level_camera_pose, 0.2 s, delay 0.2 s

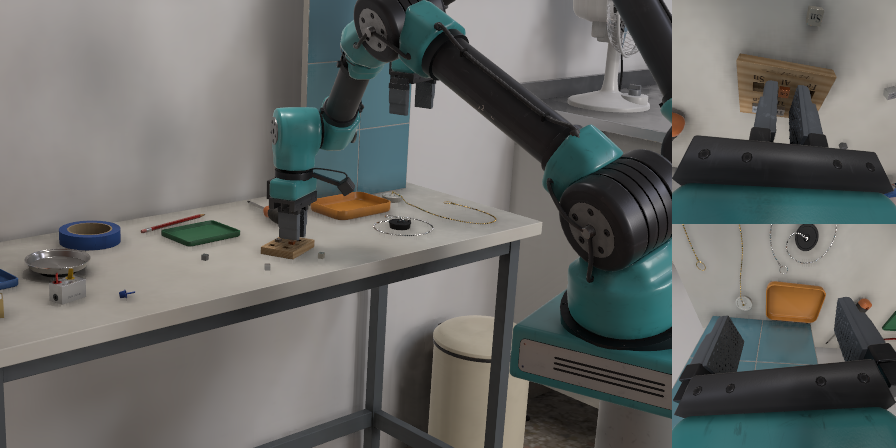R 165 380 2214, 0 100 0, -53 0 -85, 94. L -59 583 1984, 1 100 0, -41 0 -91, 16. Camera 622, 1 27 96, 100 -4 0
R541595803500600500447500415094 L485646746501600500459500409016

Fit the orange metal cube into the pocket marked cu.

R541595804 L485648746501600500460500408016
